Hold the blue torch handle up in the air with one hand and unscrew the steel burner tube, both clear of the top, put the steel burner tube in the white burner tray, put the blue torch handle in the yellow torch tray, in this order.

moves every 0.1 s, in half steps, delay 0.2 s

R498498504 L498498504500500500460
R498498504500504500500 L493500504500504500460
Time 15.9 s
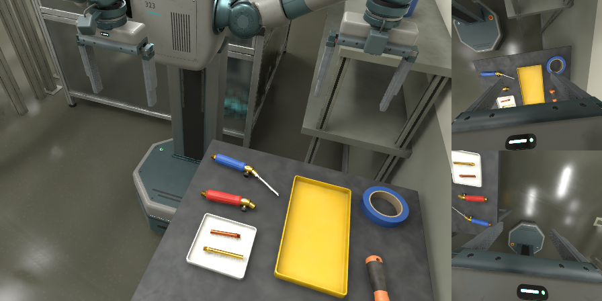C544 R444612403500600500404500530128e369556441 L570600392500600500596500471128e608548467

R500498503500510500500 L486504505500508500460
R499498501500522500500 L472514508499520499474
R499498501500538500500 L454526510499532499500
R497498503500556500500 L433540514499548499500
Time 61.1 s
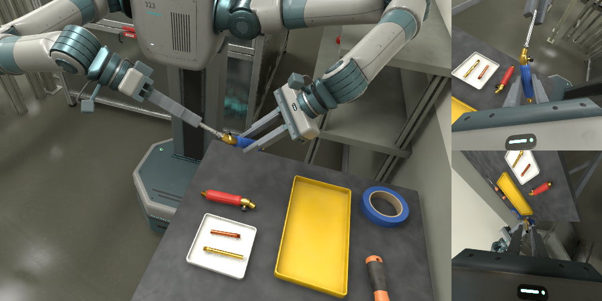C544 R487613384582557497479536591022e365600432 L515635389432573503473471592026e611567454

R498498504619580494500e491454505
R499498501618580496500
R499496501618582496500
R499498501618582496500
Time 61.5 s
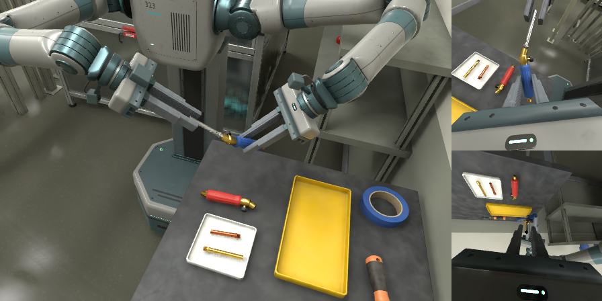C544 R487613384582556497525467591022e363593433 L515635389432573503473471592026e611567454

R497498503618582496500
R498498504618580496500
R498498504618580496500
R500498503618580496500
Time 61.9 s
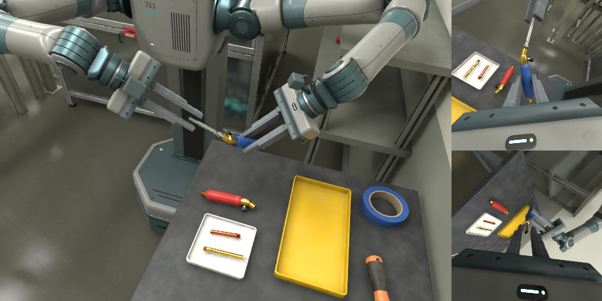C544 R487613384583556497553424539022e362586434 L515634389432573503473471592026e611567454

R499498501616580497500
R497498503616580497500
R498498504616580497500
R498498504618582496500
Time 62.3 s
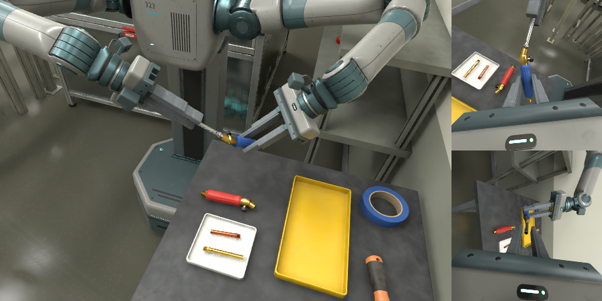C544 R487613384583556497550425456022e363576436 L515634389432573503473471592026e611567454

R498498504618582496500
R497498503618580496500
R499498501618580496500
R499498501618580496500
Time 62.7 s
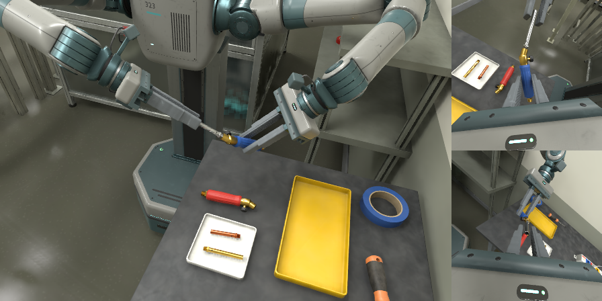C544 R487613384583556497512477403022e365565439 L515634389432573503473471592026e611567454

R500498503618580496500
R498496504616580497500
R498498504610576497500
R500498503578554498500
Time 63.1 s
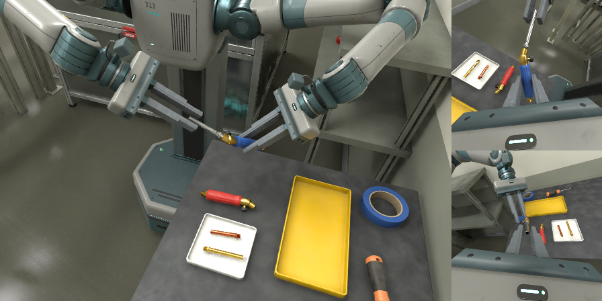C544 R488613384583556497462552423022e371552442 L515634389432573503473471592026e611567454

R499498501
hold
R497498503
R498498504500500500500
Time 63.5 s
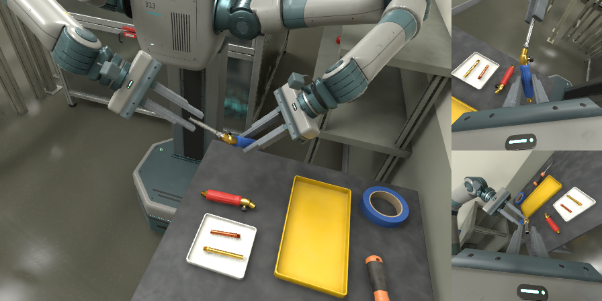C544 R488613384582557497448573456022e374548443 L515634389432573503473471592026e611567454

hold
R498498504479486501478
R497498503441460501500
R496498501408436502500
R496500501391424505500
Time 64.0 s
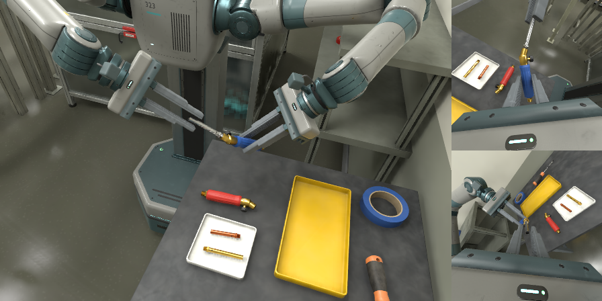C544 R488613384582557497450570449009e373549443 L515634389432573503473471592026e611567454

R496498501384422506500
R497498503381422506500
R498498504382420504500
R497498503382420504500
